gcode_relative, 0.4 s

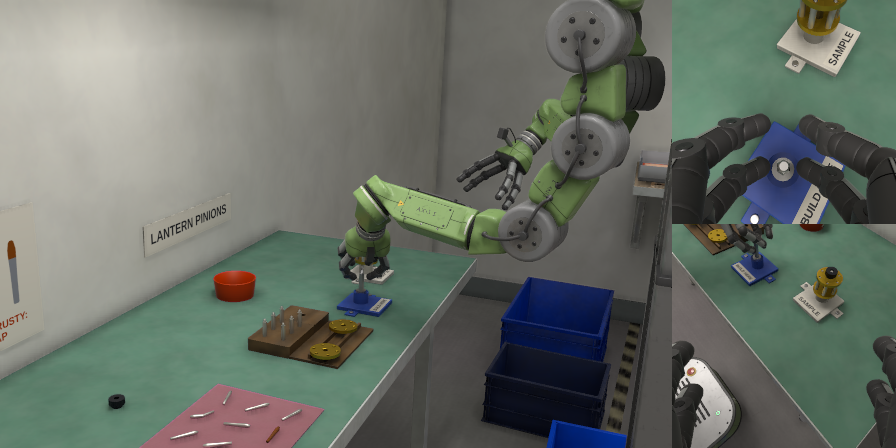R 321 -317 1017, 51 52 -68, 76 -64 8, 126, tips 18 -74 147, 18 74 147, -18 74 147, -18 -74 147. L 519 -13 884, 31 -56 -77, -87 -49 0, 20, tips 18 18 147, 18 -18 147, -18 -18 147, -18 18 147. Base. Camera 4 1413 1407, 36 -89 -27, -92 -38 2

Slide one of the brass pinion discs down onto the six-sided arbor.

T2 G91 G1 X0.2 Y0.1 Z5.8 A0.0 B0.0 C0.0 S22.3
T2 M100 (thumb) 0.0 1.2 -0.2
